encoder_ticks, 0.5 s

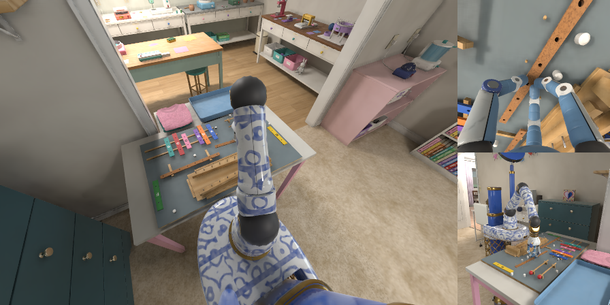R joints 19 43 -8 92 8 45 154, 522 -218 30, 0 0 -100, -100 9 0, 8, tips 0 -19 146, 6 5 146, -6 5 146. Torso joints 464. Base. Camera 5 117 720, 53 -27 -80, -46 -89 0
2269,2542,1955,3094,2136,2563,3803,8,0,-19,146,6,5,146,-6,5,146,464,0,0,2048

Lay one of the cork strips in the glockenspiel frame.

2268,2482,1960,3105,2119,2609,3752,0,0,-11,144,-4,-2,140,4,-2,140,464,0,0,2048
